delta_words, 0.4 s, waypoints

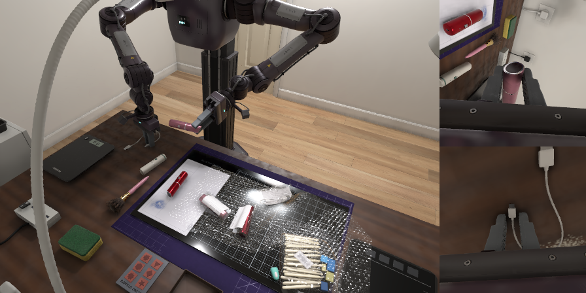R -270 704 883, 0 100 0, -71 0 70, 17. L -68 529 743, -66 33 -67, -7 -92 -39, 26. Camera 716, 1 63 77, 100 -1 0

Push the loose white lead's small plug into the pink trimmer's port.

R left 2 near 2 cw 1 L right 0 close 25
